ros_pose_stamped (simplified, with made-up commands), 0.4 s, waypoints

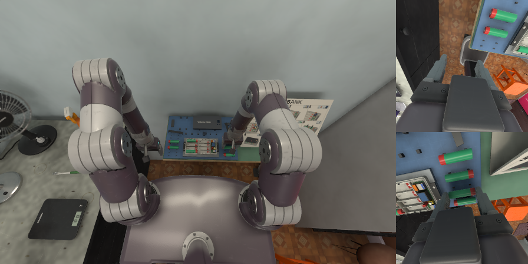R 387 -166 930, 1 0 -100, 1 -100 0, 64. L 316 242 985, 0 0 -100, 0 -100 0, 70. Base. Camera 10 2 1734, 50 1 -86, 3 -100 0
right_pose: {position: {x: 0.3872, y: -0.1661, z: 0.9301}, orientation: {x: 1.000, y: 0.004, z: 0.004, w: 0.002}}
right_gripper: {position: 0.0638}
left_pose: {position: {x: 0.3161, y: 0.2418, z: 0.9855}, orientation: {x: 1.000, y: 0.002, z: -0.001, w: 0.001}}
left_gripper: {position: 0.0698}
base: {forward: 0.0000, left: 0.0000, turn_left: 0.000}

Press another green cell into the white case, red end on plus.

right_pose: {position: {x: 0.3858, y: -0.1322, z: 0.9646}, orientation: {x: 1.000, y: 0.004, z: 0.002, w: 0.002}}
right_gripper: {position: 0.0544}
left_pose: {position: {x: 0.3158, y: 0.2419, z: 0.9856}, orientation: {x: 1.000, y: 0.002, z: -0.001, w: 0.001}}
base: {forward: 0.0001, left: -0.0002, turn_left: 0.000}
